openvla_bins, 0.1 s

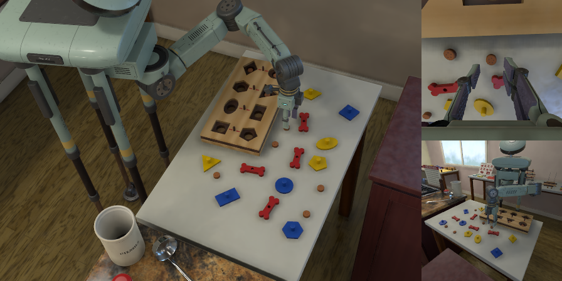R 271 -76 1890, 10 62 78, 41 -74 53, 43. Base. Camera 1501, -10 -62 -78

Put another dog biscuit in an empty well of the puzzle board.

128 129 129 128 128 128 91 128 128 128
